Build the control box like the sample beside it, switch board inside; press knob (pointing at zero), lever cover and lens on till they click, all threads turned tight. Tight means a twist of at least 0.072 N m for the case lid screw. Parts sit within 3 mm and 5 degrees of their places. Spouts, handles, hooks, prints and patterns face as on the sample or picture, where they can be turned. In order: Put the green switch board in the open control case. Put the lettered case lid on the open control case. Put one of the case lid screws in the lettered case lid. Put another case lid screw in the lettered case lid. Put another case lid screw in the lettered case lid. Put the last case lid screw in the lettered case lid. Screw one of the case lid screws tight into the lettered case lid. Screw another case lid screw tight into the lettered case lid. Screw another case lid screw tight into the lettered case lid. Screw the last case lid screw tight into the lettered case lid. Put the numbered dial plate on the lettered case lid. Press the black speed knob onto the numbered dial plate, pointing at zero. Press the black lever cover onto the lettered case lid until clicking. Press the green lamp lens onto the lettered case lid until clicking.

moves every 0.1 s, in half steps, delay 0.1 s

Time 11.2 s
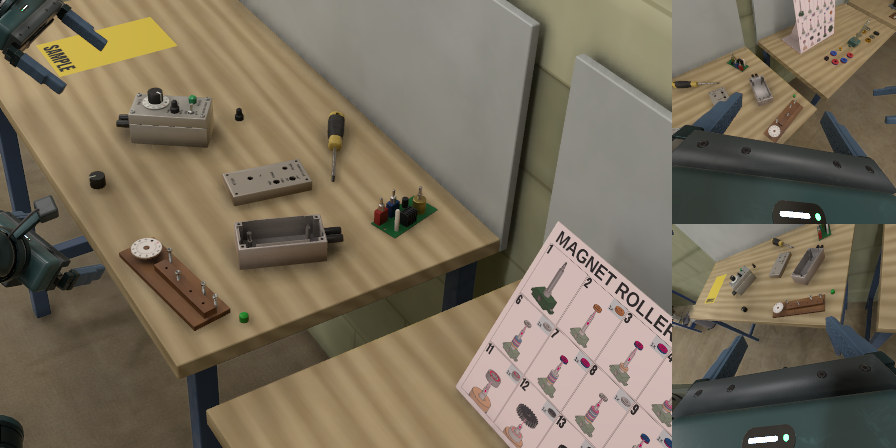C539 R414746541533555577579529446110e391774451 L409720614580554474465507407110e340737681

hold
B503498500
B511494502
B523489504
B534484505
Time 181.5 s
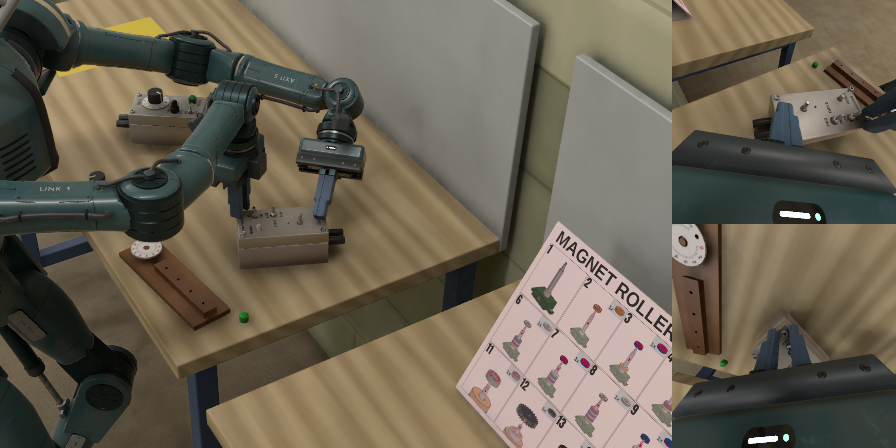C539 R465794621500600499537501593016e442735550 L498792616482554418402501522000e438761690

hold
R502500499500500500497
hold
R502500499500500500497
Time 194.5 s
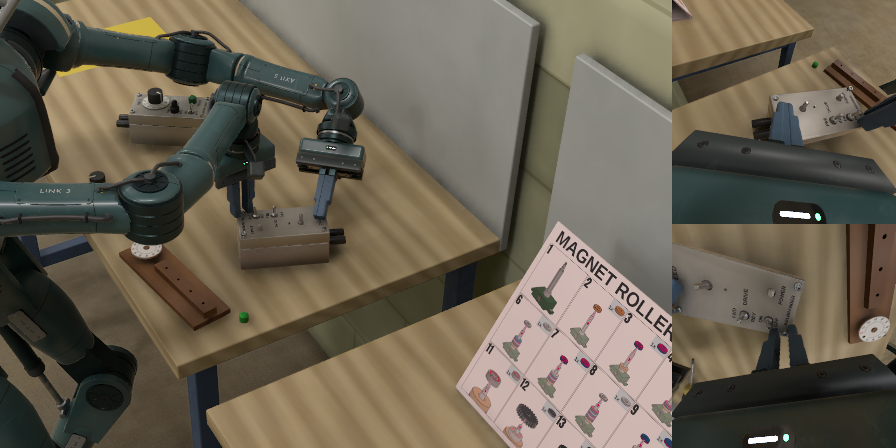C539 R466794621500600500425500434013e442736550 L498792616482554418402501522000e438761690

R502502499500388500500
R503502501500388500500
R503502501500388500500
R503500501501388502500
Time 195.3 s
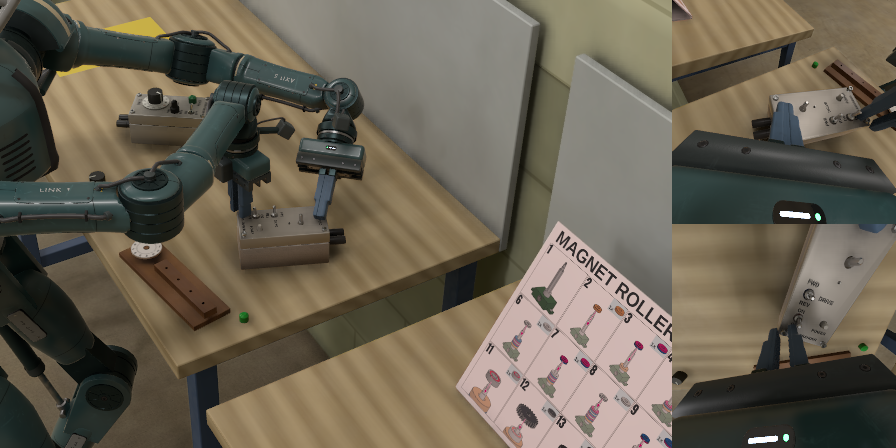C539 R466794620500600499579499439013e442735550 L498792616482554418402501522000e438761690

R501500502501388502500
R500500500501388502500
R502500499501388502500
R503502501500388500500
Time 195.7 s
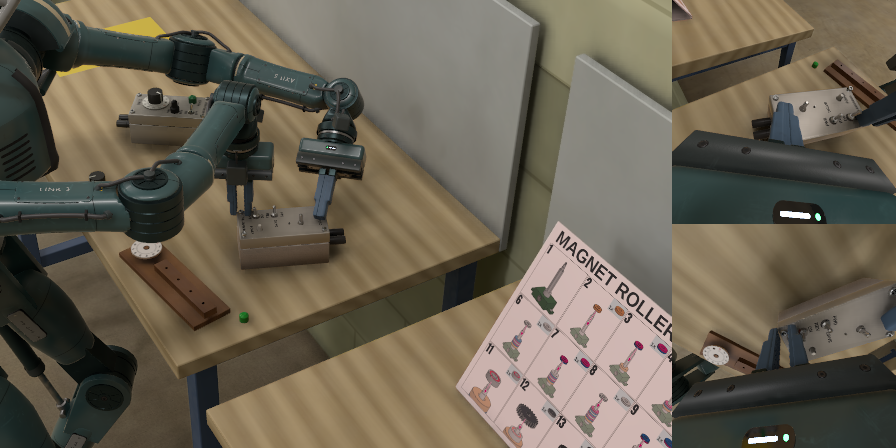C539 R466794620500600500598500517013e442735549 L498792616482554418402501522000e438761690

R503502501500388500500
R500502500501388502500
R502502499501388502500
R503502501500388500500
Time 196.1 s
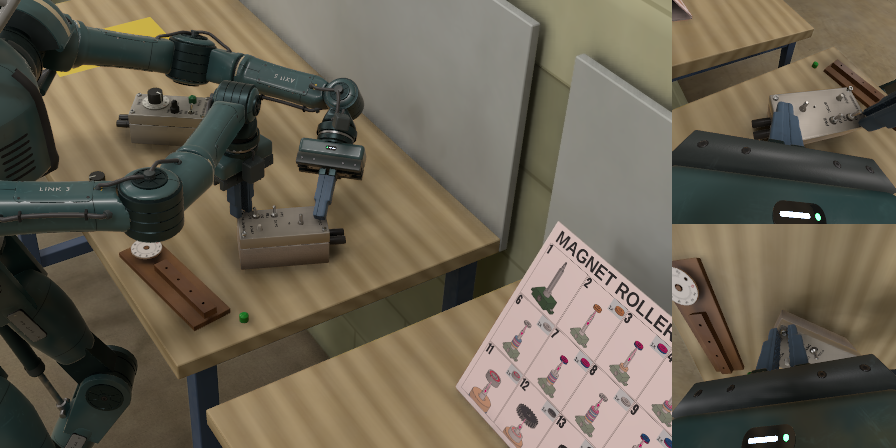C539 R466794620500600500553500585013e442735549 L498792616482554418402501522000e438761690

R503500501500388500500
R501500502501388502500
R500502500501388502500
R502502499500388500500
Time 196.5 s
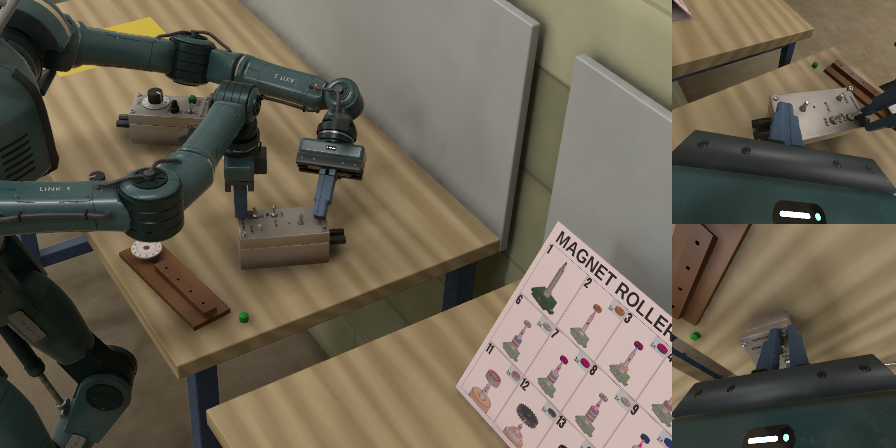C539 R466794620500600500473500596013e442735550 L498792616482554418402501522000e438761690

R502502499500388500500
R503500501500396500500
R501500502500434500500
R501500502500474500500
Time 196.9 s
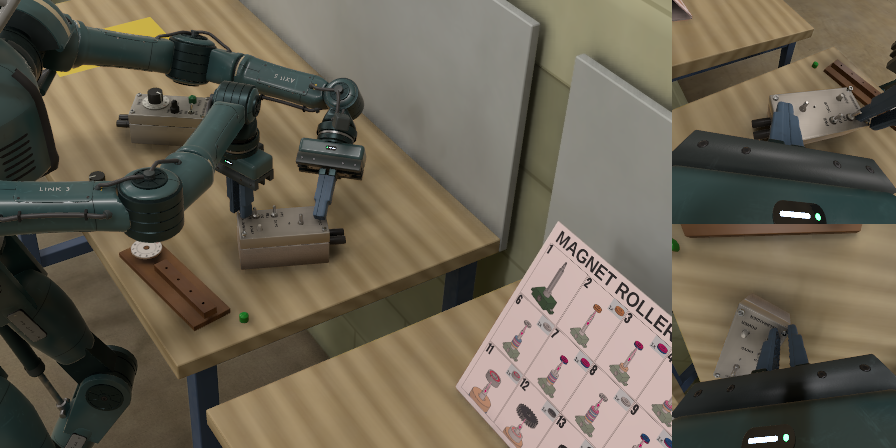C539 R466794620500600500417500556013e442735549 L498792616482554418402501522000e438761690

hold
R502502499498500501496
hold
R503502501500502500496
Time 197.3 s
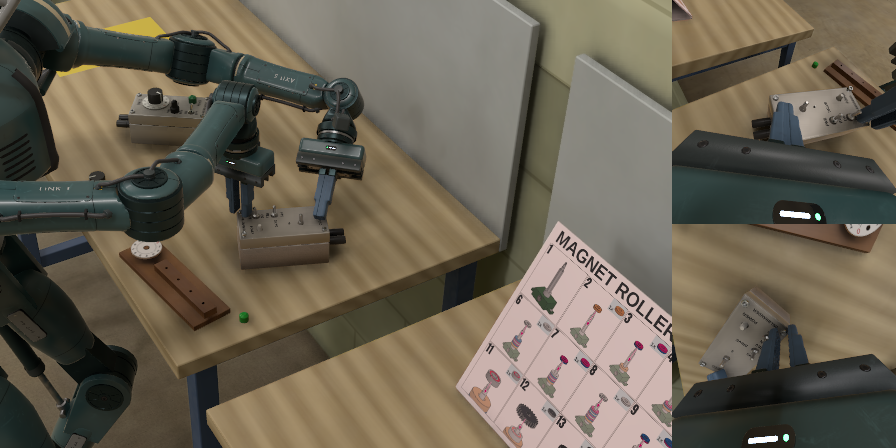C539 R466794620500600499411501546013e442735550 L498792616482554418402501522000e438761690

R503502501500502500497
hold
hold
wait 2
R502502499500546500500
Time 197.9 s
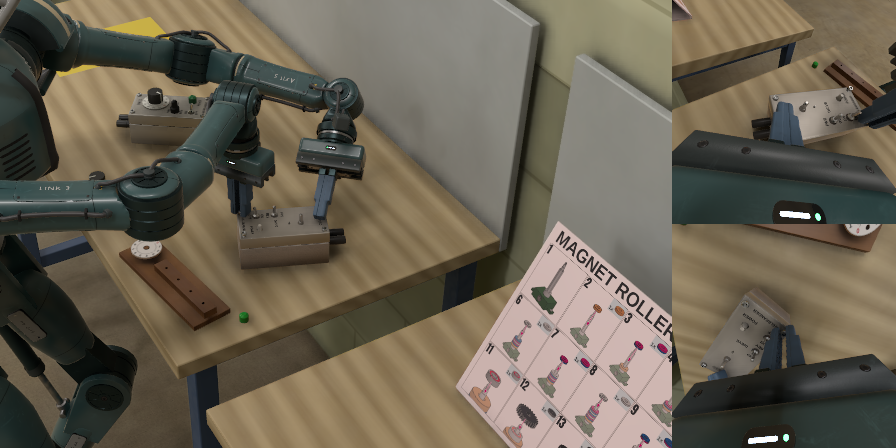C539 R466794620500600499412501547008e442735550 L498792616482554418402501522000e438761690

R502502499500592500500
R502502499500610500500
R503502501500612500500
R503502501500612500500
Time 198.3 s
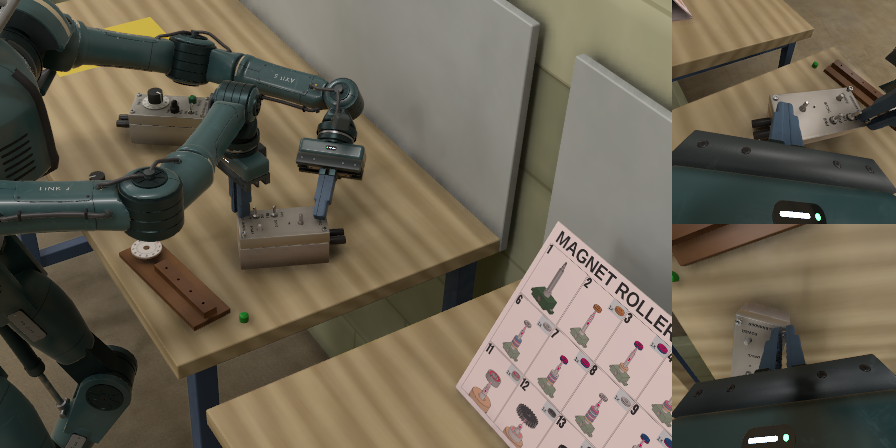C539 R466794620500600499457500590008e442735550 L498792616482554418402501522000e438761690

R503502501499612498500
R502502499499612498500
R502502499499612498500
R502502499500612500500
